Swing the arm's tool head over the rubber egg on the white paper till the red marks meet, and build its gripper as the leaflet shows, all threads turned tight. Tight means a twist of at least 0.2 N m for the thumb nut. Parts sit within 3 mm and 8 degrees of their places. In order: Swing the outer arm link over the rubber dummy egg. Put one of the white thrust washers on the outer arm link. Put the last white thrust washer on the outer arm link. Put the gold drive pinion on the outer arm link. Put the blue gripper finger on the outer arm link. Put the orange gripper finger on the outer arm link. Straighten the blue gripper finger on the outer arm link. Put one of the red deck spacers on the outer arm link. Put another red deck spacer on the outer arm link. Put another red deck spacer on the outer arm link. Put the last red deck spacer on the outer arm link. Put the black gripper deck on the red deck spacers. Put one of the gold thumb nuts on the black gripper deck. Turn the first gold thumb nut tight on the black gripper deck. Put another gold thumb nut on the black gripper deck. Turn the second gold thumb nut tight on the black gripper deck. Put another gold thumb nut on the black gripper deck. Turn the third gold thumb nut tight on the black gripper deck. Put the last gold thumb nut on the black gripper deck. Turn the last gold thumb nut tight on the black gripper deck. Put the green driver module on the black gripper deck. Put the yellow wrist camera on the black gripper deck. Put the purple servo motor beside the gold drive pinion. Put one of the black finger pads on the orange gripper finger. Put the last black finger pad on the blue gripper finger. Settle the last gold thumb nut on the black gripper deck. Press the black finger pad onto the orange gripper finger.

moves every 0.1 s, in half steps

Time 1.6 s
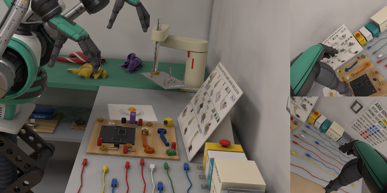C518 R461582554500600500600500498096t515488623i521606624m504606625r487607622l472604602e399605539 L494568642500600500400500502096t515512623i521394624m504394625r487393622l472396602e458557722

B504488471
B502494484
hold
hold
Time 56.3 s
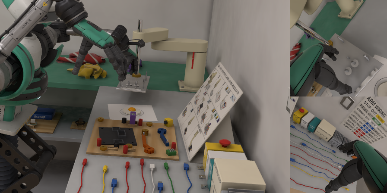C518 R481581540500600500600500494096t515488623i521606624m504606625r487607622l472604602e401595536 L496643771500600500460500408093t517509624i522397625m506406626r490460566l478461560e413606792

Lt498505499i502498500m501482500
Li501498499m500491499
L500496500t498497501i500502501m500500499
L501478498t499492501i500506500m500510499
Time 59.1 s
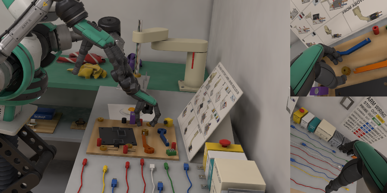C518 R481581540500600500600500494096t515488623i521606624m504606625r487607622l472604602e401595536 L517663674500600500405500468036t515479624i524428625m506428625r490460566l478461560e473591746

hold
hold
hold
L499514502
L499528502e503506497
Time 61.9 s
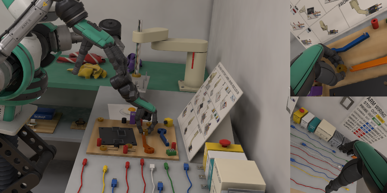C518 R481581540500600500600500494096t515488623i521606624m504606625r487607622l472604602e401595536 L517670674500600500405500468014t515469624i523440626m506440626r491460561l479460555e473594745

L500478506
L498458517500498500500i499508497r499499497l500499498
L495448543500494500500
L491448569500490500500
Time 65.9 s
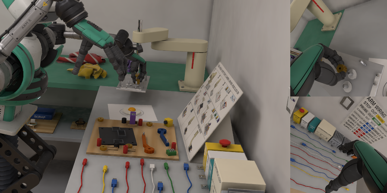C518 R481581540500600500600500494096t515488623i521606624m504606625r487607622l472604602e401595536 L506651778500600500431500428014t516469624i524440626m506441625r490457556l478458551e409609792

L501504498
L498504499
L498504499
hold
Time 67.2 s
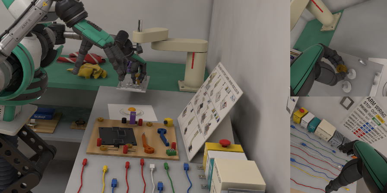C518 R481581540500600500600500494096t515488623i521606624m504606625r487607622l472604602e401595536 L506651778500600500430500428016t515470625i525439626m506440625r490457556l478458551e408609792

Lm500499500
Lt500502500i500498500m500498500
Lt500502500i500497500m500498500
Lt500505500i500494500m500494500r500500501l500500501
Lt500505500i499493500m500492500r500502503
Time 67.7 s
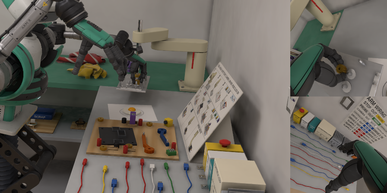C518 R481581540500600500600500494096t515488623i521606624m504606625r487607622l472604602e401595536 L506651778500600500430500428024t515474625i524435626m506435625r490457557l478458552e409609792

Lt500503500m500494500r500503504l501502505
Lr500503504l500501503
L500498500t500498500i500501500m501501500r500501506l501503504
L500480500l501502503
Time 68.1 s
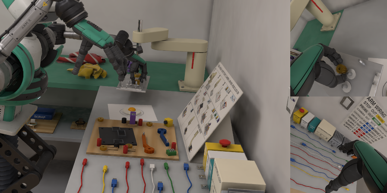C518 R481581540500600500600500494096t515488623i521606624m504606625r487607622l472604602e401595536 L506651778500600500430500428029t515475625i524431626m506431625r490460563l479461556e409609792

L500460500
L500440497r500500502l500500502
L501430493500504500500
L508442470500508500500
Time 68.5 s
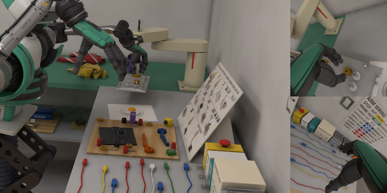C518 R481581540500600500600500494096t515488623i521606624m504606625r487607622l472604602e401595536 L506638776501600500429500430027t515474625i524432626m507432625r490460566l479462559e410607792

L515466442502510501500l500499501
L521488418502512501500
L524504405500514500500
L525512397498514499500
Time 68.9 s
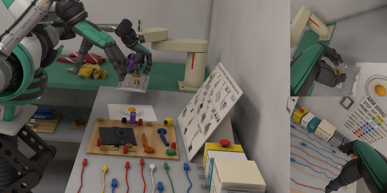C518 R481581540500600500600500494096t515488623i521606624m504606625r487607622l472604602e401595536 L511637759500600501423501436027t515474625i524432626m507432625r490460566l479461559e419602791

L525512397500514500500
Re499500502 L525512397500514500500e569460475
L525514397500514500500
L525514397498514499500
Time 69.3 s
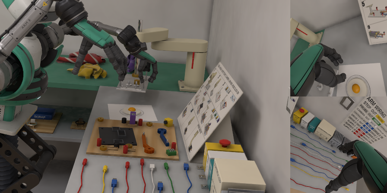C518 R481581540500600500600500494096t515488623i521606624m504606625r487607622l472604602e401595536 L516639737500600501417501445027t515474625i524432626m507432625r490460566l479461559e434594786

L525518397497514500500
L525518400499514502500
L525520400500514500500e571478445
L525524400498512499500e566478441
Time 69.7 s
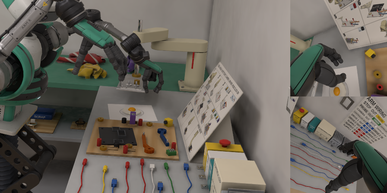C518 R481581540500600500600500494096t515488623i521606624m504606625r487607622l472604602e401595536 L522644715500600501412500453027t515474625i524432626m507432625r490460566l479461559e450589776

L525526400498512499500
L524526402498514499500
L524528402500514500500
L524530402500514500500
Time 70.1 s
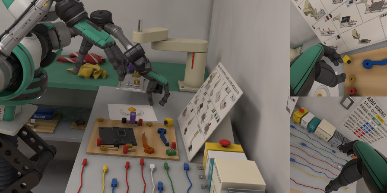C518 R481581540500600500600500494096t515488623i521606624m504606625r487607622l472604602e401595536 L527650694500600501408500462027t515474625i524432626m507432625r490460566l479461559e463587761

L524530402498514499500
L524532402498514499500
L525532403498512499500
L523532409498512499500
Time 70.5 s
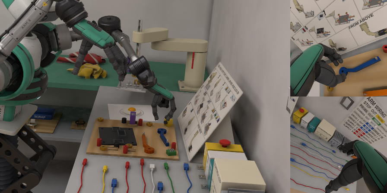C518 R481581540500600500600500494096t515488623i521606624m504606625r487607622l472604602e401595536 L533657673500600501404500471027t515474625i524432626m507432625r490460566l479461559e473590744

L519530419498512499500
L514532444500510497500
L509532471
L503520490
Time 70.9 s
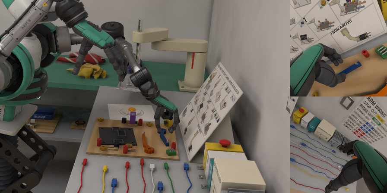C518 R481581540500600500600500494096t515488623i521606624m504606625r487607622l472604602e401595536 L535664662500600501403500476027t515474625i524432626m507432625r490460566l479461559e477594733

L501506498
hold
hold
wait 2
L499514502499500502500e500500500
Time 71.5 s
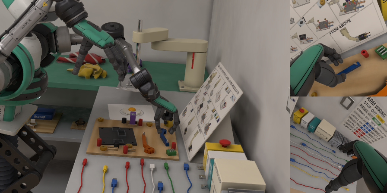C518 R481581540500600500600500494096t515488623i521606624m504606625r487607622l472604602e401595536 L535664662501600501403501476027t515474625i524432626m507432625r490460566l479461559e477595733

L496528502
L497534500
L499530502
L499518502
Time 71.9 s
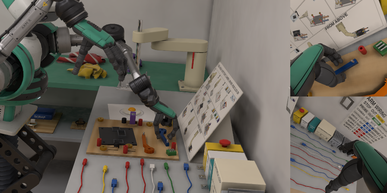C518 R481581540500600500600500494096t515488623i521606624m504606625r487607622l472604602e401595536 L535670663500600500403500476027t515474625i524432626m507432625r490460566l479461559e478597732

hold
hold
Lt500497500i500503500m500503500
Lt500494500i500506500m500505500
Lm500505500
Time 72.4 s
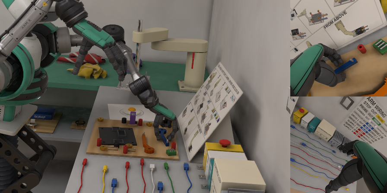C518 R481581540500600500600500494096t515488623i521606624m504606625r487607622l472604602e401595536 L535671663500600500403500476022t515472625i524435626m507435625r490460566l479461559e478597732

Lt500495500i500506500m500506500
Lt500495500i500506500m500505500
Lt500495500i500506500m500506500
Lt500495500i500506500m500506500
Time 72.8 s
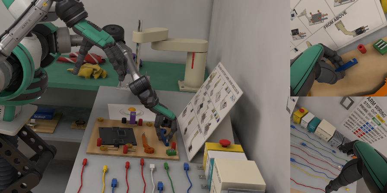C518 R481581540500600500600500494096t515488623i521606624m504606625r487607622l472604602e401595536 L535671663500600500403500476010t515466625i524441626m507441626r490460566l479461559e478597732

Lt500498499i500502499m500501499
Lt501490496i499505497m499504497r500499499l500500499
Lt502481493i498509496m499507496r500500497l500500497
Lt502476491i497512496m499510495l501500497
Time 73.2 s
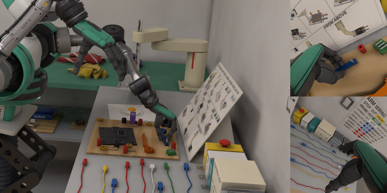C518 R481581540500600500600500494096t515488623i521606624m504606625r487607622l472604602e401595536 L535671663500600500403500476008t515465624i524443625m506442625r490460565l478461558e478597732

Lm499510495r500500497
Li497512495r500500497l501499498
Ll501500498
Lr500500497l500500498
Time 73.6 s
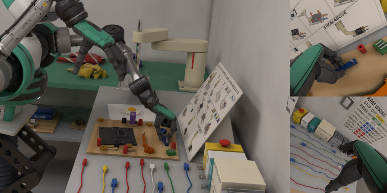C518 R481581540500600500600500494096t515488623i521606624m504606625r487607622l472604602e401595536 L535671663500600500403500476007t515464624i523443625m506442625r491460561l479460555e478597732

L500496500r500500497l500500498
L499478504
L494460513r499499498l500499498
L482456537500504500500
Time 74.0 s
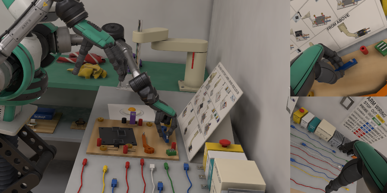C518 R481581540500600500600500494096t515488623i521606624m504606625r487607622l472604602e401595536 L535667664500600500403500476007t514464624i523443625m506442625r491460558l479460553e477595734

L468462562502508501500
L462462581502508501500r500499499l500499499
L459462588499510502500
L456462591499510502500
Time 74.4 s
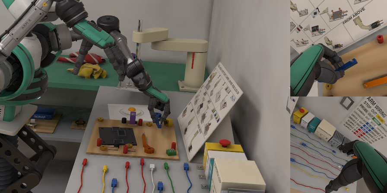C518 R481581540500600500600500494096t515488623i521606624m504606625r487607622l472604602e401595536 L527659679500600500402500482007t514464624i523443625m506442625r490459557l478459552e470590752

L456462591502510501500r500499499
L456464591502510501500
L456468591502510501500
L455470593502510501500
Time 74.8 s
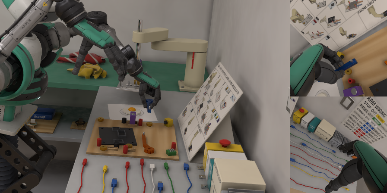C518 R481581540500600500600500494096t515488623i521606624m504606625r487607622l472604602e401595536 L518651698501600500401501489007t514464624i523443625m506442625r490458556l478458551e455590772

L453472594500510503500
L455474596500510503500
L455476596502510501500
L455480596502510501500
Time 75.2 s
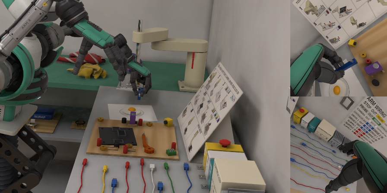C518 R481581540500600500600500494096t515488623i521606624m504606625r487607622l472604602e401595536 L508646718500600500400500496007t514464624i523443625m506442625r490458556l478458551e433597787

L455484596502510501500
L455484596500508500500
L455486596500508500500e386560510
L459488591502510501500e403560499
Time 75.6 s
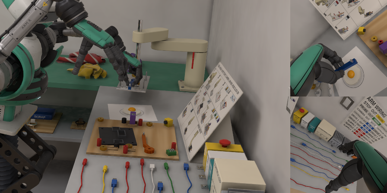C518 R481581540500600500600500494096t515488623i521606624m504606625r487607622l472604602e401595536 L498643738501600500400501503007t514464624i523443625m506442625r490458556l478458551e408608792

L462494581502510501500
L472508557
L483518533
L494514513502502501500
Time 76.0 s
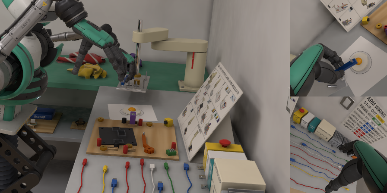C518 R481581540500600500600500494096t515488623i521606624m504606625r487607622l472604602e401595536 L492644751500600500400500508007t514464624i523443625m506442625r490458556l478458551e394617790

L499506504
hold
hold
L501504498500496500500
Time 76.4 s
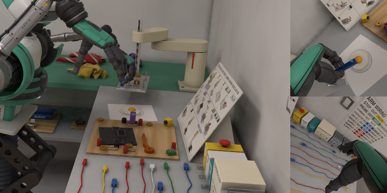C518 R481581540500600500600500494096t515488623i521606624m504606625r487607622l472604602e401595536 L492645751500600501400500508007t514464624i523443625m506442625r490458556l478458551e394617790

L501508498500494500500
hold
L500500500500498500500
hold
hold
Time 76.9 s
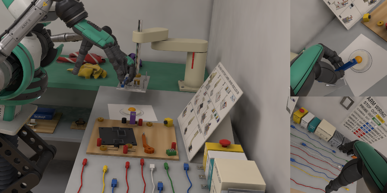C518 R481581540500600500600500494096t515488623i521606624m504606625r487607622l472604602e401595536 L492646751500600500400500505007t514464624i523443625m506442625r490458556l478458551e394616790

hold
L498500496
L497502495
L498504496503502500500
L498506499
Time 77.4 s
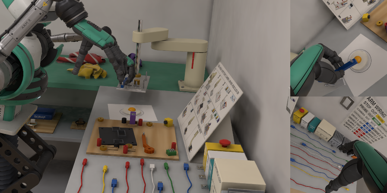C518 R481581540500600500600500494096t515488623i521606624m504606625r487607622l472604602e401595536 L492646751500600501400500506007t514464624i523443625m506442625r490458556l478458551e394616790

L500506500500500500500
L500508500
L500508500
L500508500
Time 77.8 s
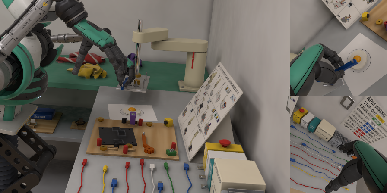C518 R481581540500600500600500494096t515488623i521606624m504606625r487607622l472604602e401595536 L492648750500600501400500506006t514464624i523443625m506442625r490458556l478458551e393616790

L499508502
L499508502
L500508500
L500508500
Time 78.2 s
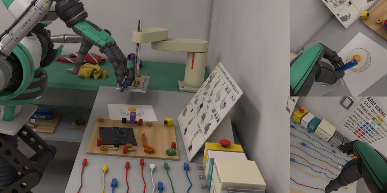C518 R481581540500600500600500494096t515488623i521606624m504606625r487607622l472604602e401595536 L492650751500600501400500506006t514464624i523443625m506443624r490458556l478458551e393616790

L500508500
L500506500
L500504500
L500504500
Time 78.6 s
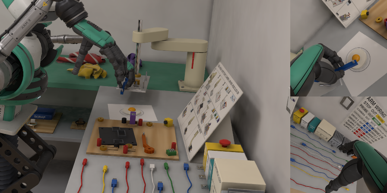C518 R481581540500600500600500494096t515488623i521606624m504606625r487607622l472604602e401595536 L492651751500600501400500506006t514464624i523443625m506443624r490458556l478458551e393616790

hold
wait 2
Lt501488496i499506498m500504498
Lt501500500i500501500m500501500
Lt500501500i500499500m500499500
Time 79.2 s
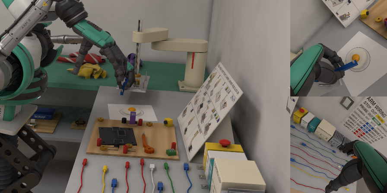C518 R481581540500600500600500494096t515488623i521606624m504606625r487607622l472604602e401595536 L492652751500600501400500506009t514466625i523442626m506442625r490458556l478458551e393616790

Lt500501500i500498500m500499500
Lt500501500i500498500m500498500
Lt500502500i500497500m500497500
Lt500504500i500496500m500496500
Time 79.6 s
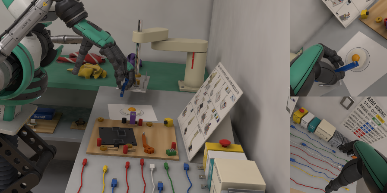C518 R481581540500600500600500494096t515488623i521606624m504606625r487607622l472604602e401595536 L492652751500600501400500506013t514468625i523440626m506439625r490458556l478458551e392616790

Li500496500m500497500r500501504l500501501
Ll501503503
Lr500503505l500502505
L500488500t501503500i501496500m500496501r500501505l500501503
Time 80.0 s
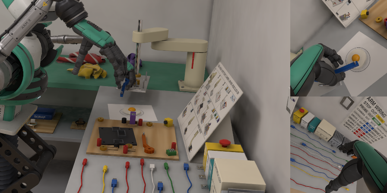C518 R481581540500600500600500494096t515488623i521606624m504606625r487607622l472604602e401595536 L492652751500600501400500506019t514471624i523436626m506437625r490460561l478461555e392616790

L498466499r500500504l500500502
L500454497500498500500r500499504l501500502e514504502
L501454493500496500500r500500502e521500503
L503466487500488500500t500501500r500500502
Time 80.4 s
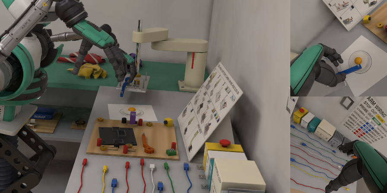C518 R481581540500600500600500494096t515488623i521606624m504606625r487607622l472604602e401595536 L492643750500600501400500503025t515473625i524433626m506433626r490460565l479461557e395616791

L507482480500478500500l500500502
L508496472500468500500
L509502465500464500500
L508502462500462500500l500500501
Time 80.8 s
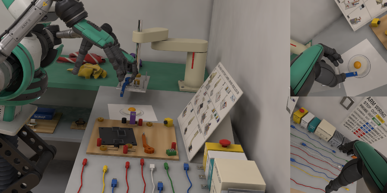C518 R481581540500600500600500494096t515488623i521606624m504606625r487607622l472604602e401595536 L494642743500600501402500480026t515474625i524433626m506433626r490460566l479461559e403611792

L508502462500462500500
L508502462500462500500
L510502461500462500500
L510502464500460500500
